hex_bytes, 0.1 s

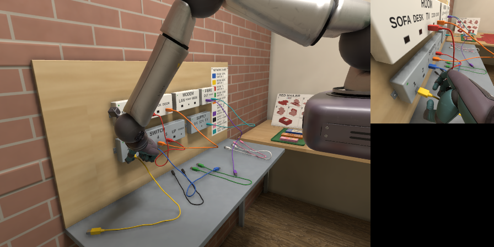R -182 294 700, -46 81 36, 61 0 79, 13, tips 18 27 107, 17 67 108, 6 43 74, -10 40 65, -22 39 59. Base. Camera 1278, -1 24 97, 100 4 0

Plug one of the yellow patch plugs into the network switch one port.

800800800800800800E0F8008218008077E180080080080080080C7FE800800800800800800
